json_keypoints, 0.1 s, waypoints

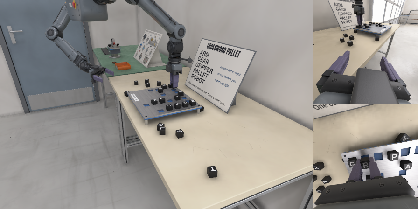R 226 -618 916, 0 0 -100, -25 -97 0, 24. L 1 -183 894, 34 -92 -18, -93 -31 -18, 94. Base. Camera -478 -1436 1324, 52 73 -45, 81 -58 -2
{"right": {"points": [226.4, -617.8, 1035.9, 231.4, -596.5, 915.9, 220.5, -638.8, 915.9]}, "left": {"points": [-40.4, -72.1, 914.8, -52.6, -200.7, 883.6, 53.8, -165.1, 903.8]}, "base": [0.0, 0.0, 0.000]}

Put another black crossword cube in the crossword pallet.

{"right": {"points": [225.2, -617.8, 1029.5, 229.3, -601.1, 909.5, 220.5, -634.7, 909.5]}, "left": {"points": [-40.0, -71.8, 914.6, -52.2, -200.4, 883.4, 54.3, -164.9, 903.7]}, "base": [-0.1, -0.4, 0.000]}
